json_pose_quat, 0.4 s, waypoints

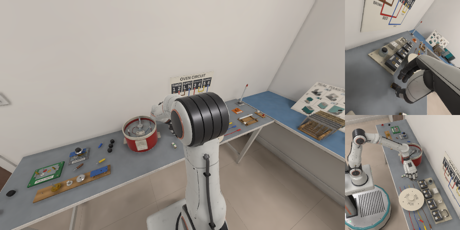R 568 -144 52, 1 -5 -100, 14 -99 5, 29, tips 21 41 176, 34 92 178, 9 91 178, -14 57 94, -31 56 84. Camera 21 123 682, 73 -30 -61, -38 -92 0
{"arm": {"position": [0.568, -0.144, 0.052], "rotation": [0.027, 0.997, 0.072, 0.004], "gripper": 0.029, "thumb": [0.021, 0.041, 0.176], "index": [0.034, 0.092, 0.178], "middle": [0.009, 0.091, 0.178], "ring": [-0.014, 0.057, 0.094], "little": [-0.031, 0.056, 0.084]}}

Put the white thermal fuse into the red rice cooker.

{"arm": {"position": [0.519, -0.114, 0.080], "rotation": [0.026, 0.997, 0.075, 0.003], "ring": [-0.014, 0.057, 0.093], "little": [-0.030, 0.056, 0.084]}}
